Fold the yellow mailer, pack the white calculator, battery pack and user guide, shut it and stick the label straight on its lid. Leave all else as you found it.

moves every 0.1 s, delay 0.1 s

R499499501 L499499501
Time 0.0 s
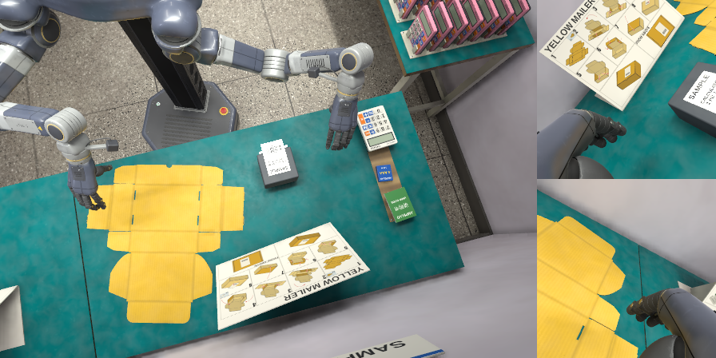C579 R377740292500600500488500401096t515488623i521606624m504606625r487607622l472604602e304705333 L546743337500600500512500599096t515512623i521394624m504394625r487393622l472396602e504742390

B496500506
B485499520
B471497538
B460496551
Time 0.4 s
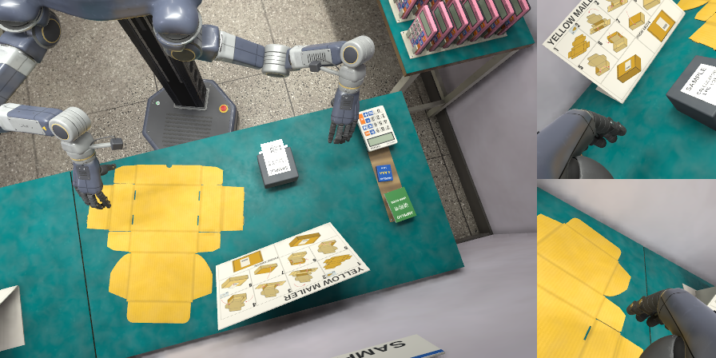C579 R381741294500600501492501400096t515488623i521606624m504606625r487607622l472604602e306704333 L549743346500600501509499600096t515512623i521394624m504394625r487393622l472396602e505742395

B455496557
R499499503 B457496555
B466496545
B479498528
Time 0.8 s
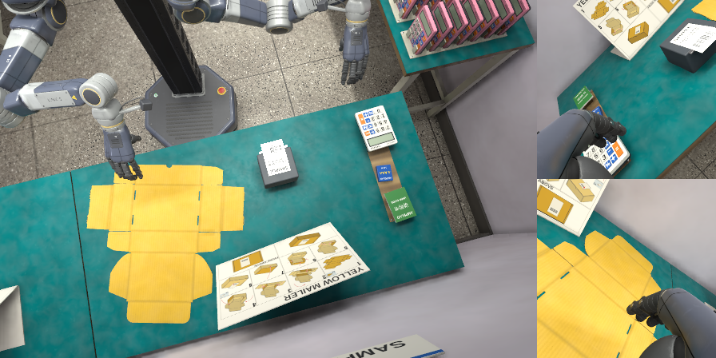C579 R402739316500600500508500400096t515488623i521606624m504606625r487607622l472604602e320704339 L559743395500600500492500600096t515512623i521394624m504394625r487393622l472396602e506742433

B493499511
hold
hold
hold
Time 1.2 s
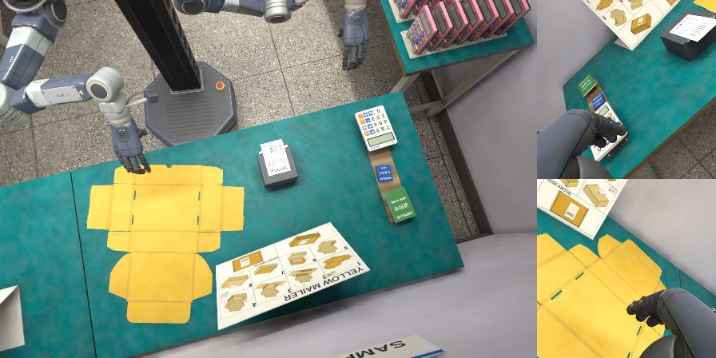C579 R405740318500600500511500401096t515488623i521606624m504606625r487607622l472604602e324705341 L559743402500600500489500599096t515512623i521394624m504394625r487393622l472396602e505742444

hold
hold
hold
hold
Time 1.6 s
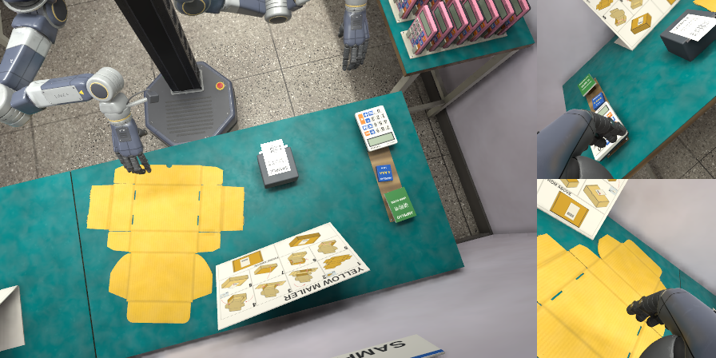C579 R405740319500600500512500401096t515488623i521606624m504606625r487607622l472604602e324704341 L559743403500600500488500599096t515512623i521394624m504394625r487393622l472396602e505742444

R499500500 L499499500
R499499499
R498497491499500499500e499508500
R495495476499499498500e497518501
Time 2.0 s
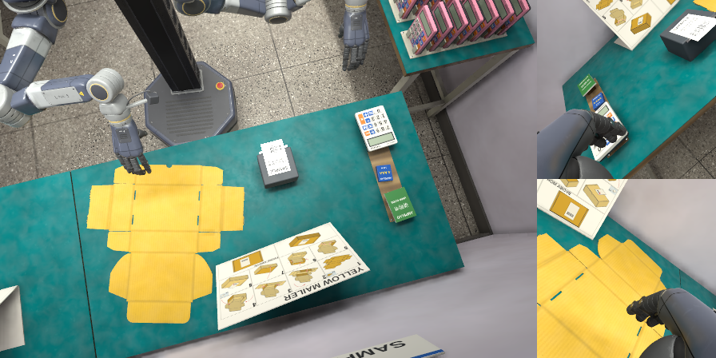C579 R405740318500600500512500401096t515488623i521606624m504606625r487607622l472604602e324705341 L559743402500600500489500599096t515512623i521394624m504394625r487393622l472396602e505742444

R488495460499500497500e494529503
R477499447498501498500e495535505
R463509440499502500500e494541508
R448520439500504503500e494543511
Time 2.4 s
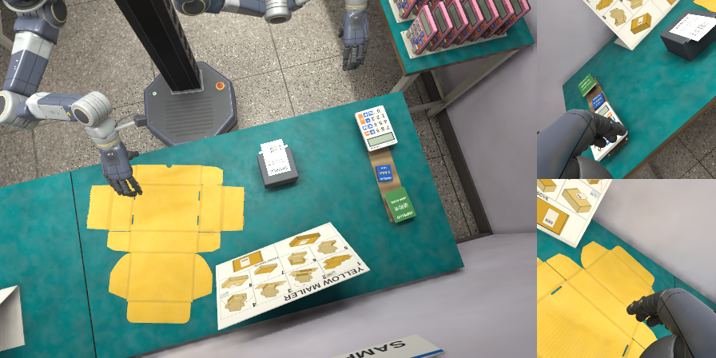C579 R398739298503600499511498401096t515488623i521606624m504606625r487607622l472604602e322716342 L559743402500600500489500599096t515512623i521394624m504394625r487393622l472396602e505742444

R435532445502505506500e495543514
R429542456505504507500e496541516
R431547470506504508500e497536517
R442544483506503507500e499528514
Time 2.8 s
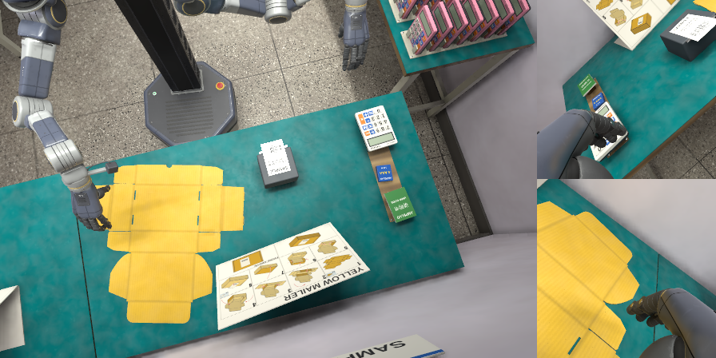C579 R370754276494600505505506400096t515488623i521606624m504606625r487607622l472604602e320734348 L559743402500600500489500599096t515512623i521394624m504394625r487393622l472396602e505742444

R459533492505502506500e500519510
R478518498e501510505
R493505500501500501500
R499500501
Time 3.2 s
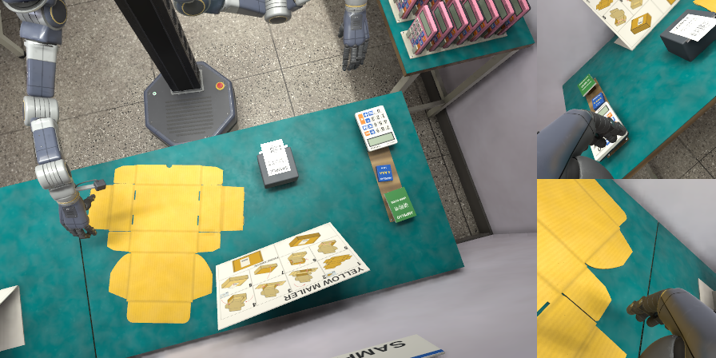C579 R355767273488599512502512401096t515488623i521606624m504606625r487607622l472604602e319743353 L559743402500600500489500599096t515512623i521394624m504394625r487393622l472396602e505742444

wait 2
R499499501
hold
R498498502
hold
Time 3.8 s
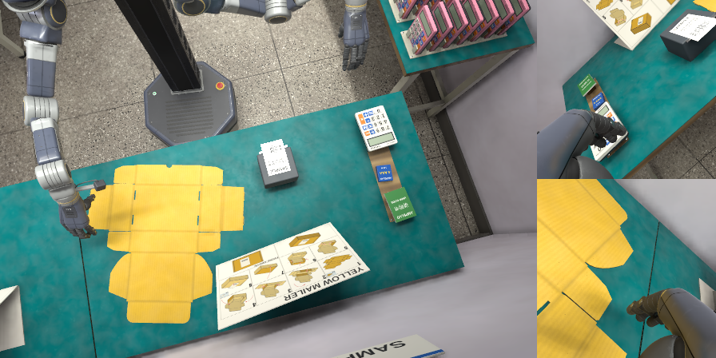C579 R355766273488598512502513401096t515488623i521606624m504606625r487607622l472604602e319743353 L559743402500600500489500599096t515512623i521394624m504394625r487393622l472396602e505742444

hold
hold
L499499500
L499500497
L499501490500500501500
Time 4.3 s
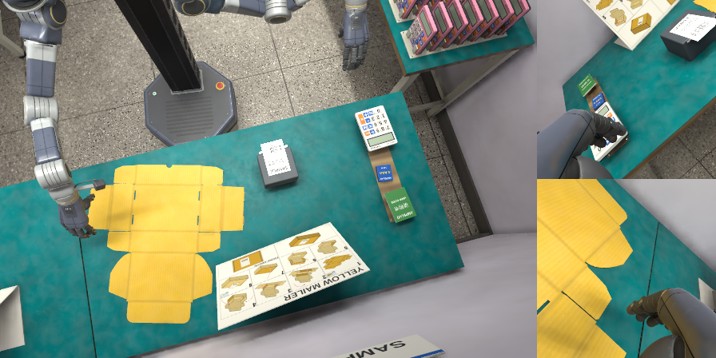C579 R355766274488598512502513401096t515488623i521606624m504606625r487607622l472604602e319743353 L559743402500600500488500599096t515512623i521394624m504394625r487393622l472396602e505742444

L499502480501500501500
L499503470502501501500
L498504462502501502500
L495505453503500502500
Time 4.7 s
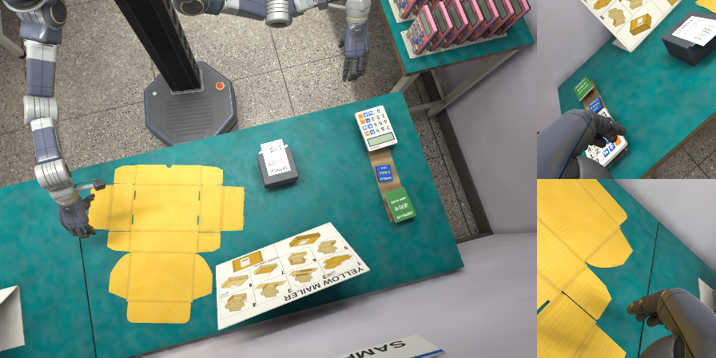C579 R355766274488598512502513401096t515488623i521606624m504606625r487607622l472604602e319743353 L559744392498600502489498599096t515512623i521394624m504394625r487393622l472396602e507741439

L492507445503500502500
L488508438503501502500
L482508433504501501500
L476509428504501501500e497498454
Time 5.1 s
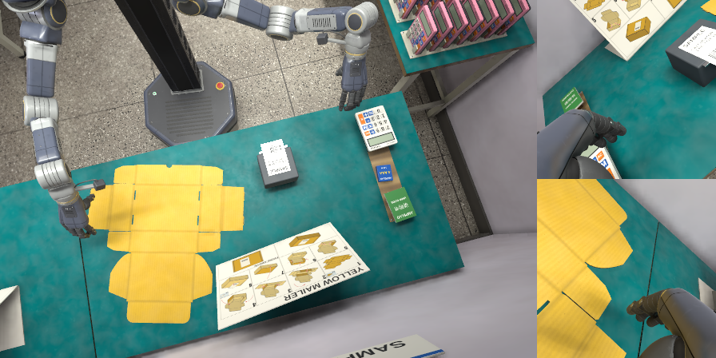C579 R355766274488598512502513401096t515488623i521606624m504606625r487607622l472604602e319743353 L555748366494600508490492599096t515512623i521394624m504394625r487393622l472396602e509740426

L469510425504502500500
L462510424504502499500
L456509424503502498500
L449509426502502497500
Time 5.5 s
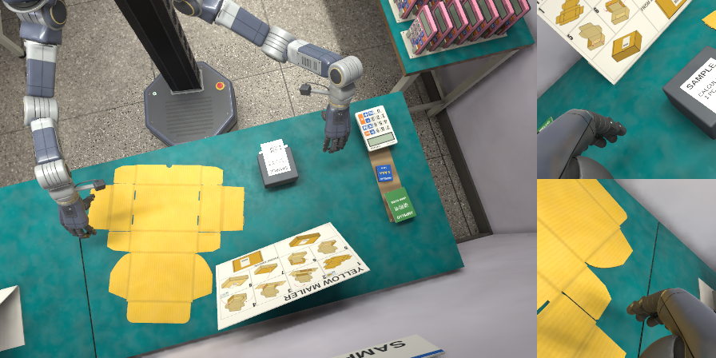C579 R355766274488598512502513401096t515488623i521606624m504606625r487607622l472604602e319743353 L541753333494599515493485599096t515512623i521394624m504394625r487393622l472396602e506738406

L443509430502503496500
L438509434501503496500
L435508439500503496500
L433507446499503496500e468499462
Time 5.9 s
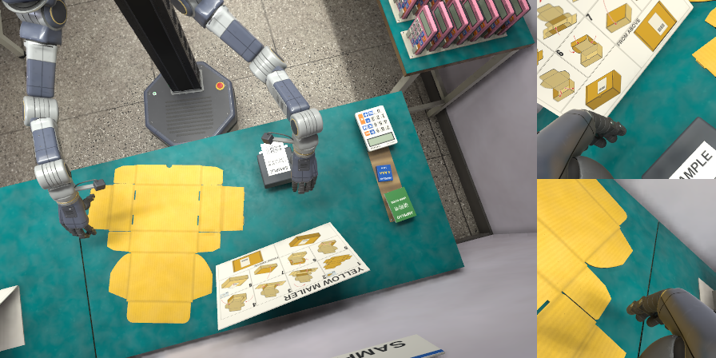C579 R355766274488598512502513401096t515488623i521606624m504606625r487607622l472604602e319743353 L516757303500598518496482598096t515512623i521394624m504394625r487393622l472396602e497736387

L433506453498503496500
L435505460498504496500
L439503467498504496500
L444503474497503496500
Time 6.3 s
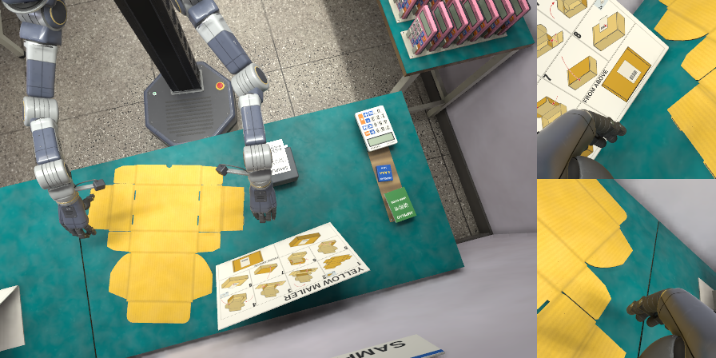C579 R355766274488598512502513401096t515488623i521606624m504606625r487607622l472604602e319743353 L487760282507598517501483599096t515512623i521394624m504394625r487393622l472396602e484735372

L451502479497503497500
L458502485497503498500
L468500489498502499500
L478500494499501499500
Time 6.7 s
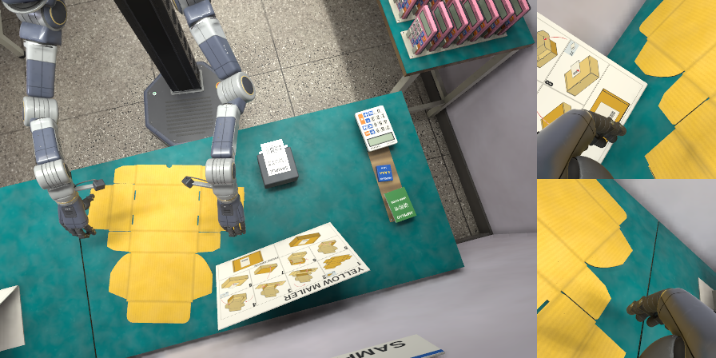C579 R354766274488598512502513401096t515488623i521606624m504606625r487607622l472604602e319743353 L467761273512598513504487599096t515512623i521394624m504394625r487393622l472396602e473735365

L488499497
L496500500
hold
hold
hold
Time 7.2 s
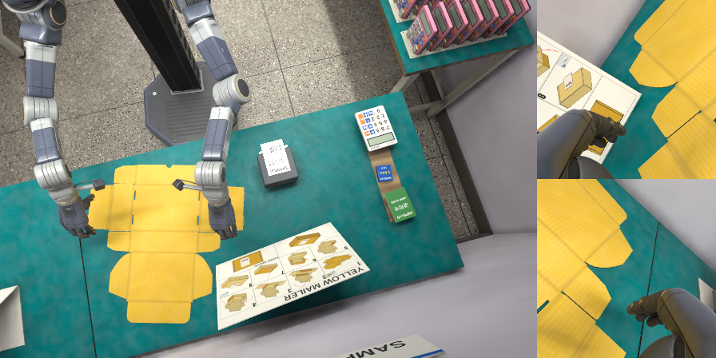C579 R354766274488598512502513401096t515488623i521606624m504606625r487607622l472604602e319743353 L462761272513598512504487599096t515512623i521394624m504394625r487393622l472396602e470734363

hold
hold
L500499502
hold
L500499502
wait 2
R500500501
R500505501e501505500 L499505501e499506500
R500513501e501513500 L499513501e499514500
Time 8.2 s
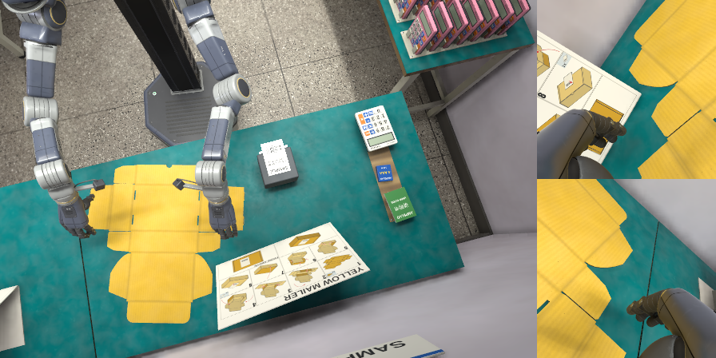C579 R354766274488598512502513401096t515488623i521606624m504606625r487607622l472604602e319743353 L462761272513598512504487599096t515512623i521394624m504394625r487393622l472396602e470734364

R500519501e501519499 L500519501e499519499
R500519501e501519499 L500518501e499519499
R500514501e501515499 L500514501e499515499
R500506501 L500506501
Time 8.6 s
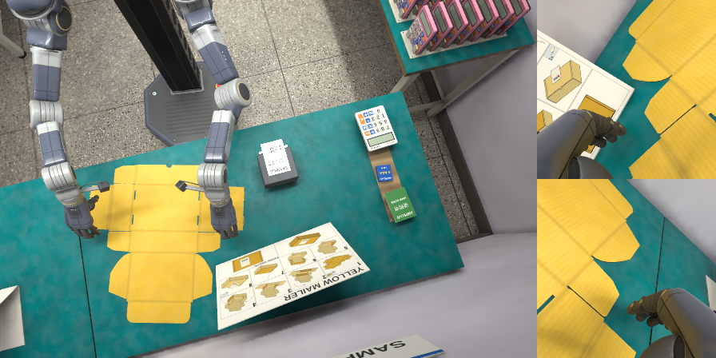C579 R355774274488598512502513401096t515488623i521606624m504606625r487607622l472604602e319751353 L462769272513598512504487599096t515512623i521394624m504394625r487393622l472396602e470742364

hold
hold
hold
hold
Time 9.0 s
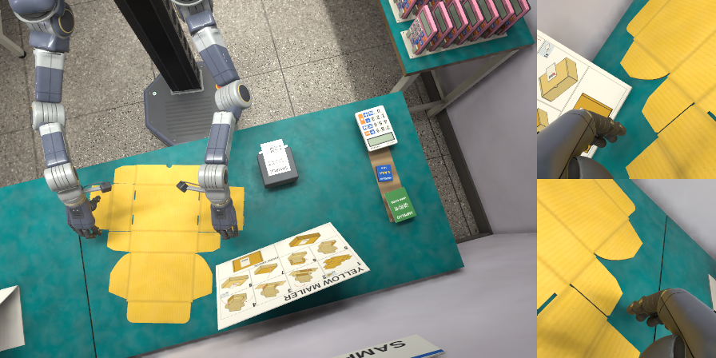C579 R355776274488598512502513401096t515488623i521606624m504606625r487607622l472604602e319752353 L462771272513598512505487599096t515512623i521394624m504394625r487393622l472396602e470744364

R497511500 L497514500499501500500
R495521500499500501500 L495528499
R496522501 L495532500
R498517502 L497527501
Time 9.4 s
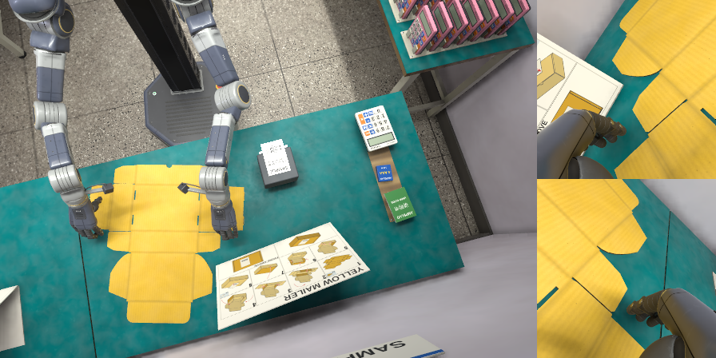C579 R353782273487598512502512401096t515488623i521606624m504606625r487607622l472604602e319755354 L461779271513599511505488599096t515512623i521394624m504394625r487393622l472396602e469747365

R499513503 L499520503
R500509504 L500513504
R500505507 L501506507
R500504510 L501504510
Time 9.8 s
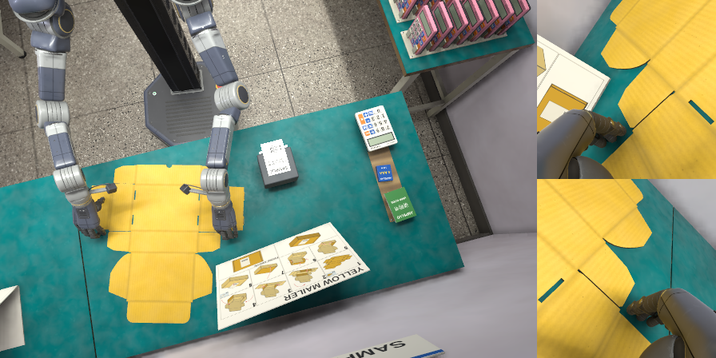C579 R353786274487599510502511401096t515488623i521606624m504608625r487607622l472604602e319758357 L460786272513599510506489599096t515512623i521394624m504392625r487393622l472396602e468751367

L501504508m500503501
R500503505m501494502 Lm500506502
R500503504m501492502 Lm501508502
Rm501491502 Lm501509502
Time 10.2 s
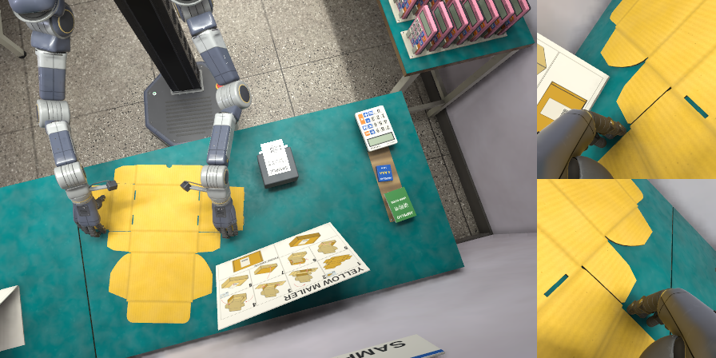C579 R353786276487599510502510401096t515488623i521606624m504612624r487607622l472604602e318760358 L461786274513599509506490599096t515512623i521394624m504388624r487393622l472396602e469754369

Rm501489502 Lm501510502
Rm501488502 Lm500511502 B493495503
Rm501488503 Lm500512502 B483487509
Rm501487503 Lm501513503 B471479515
Ri500498501 Li500502501m501514503 B461472519
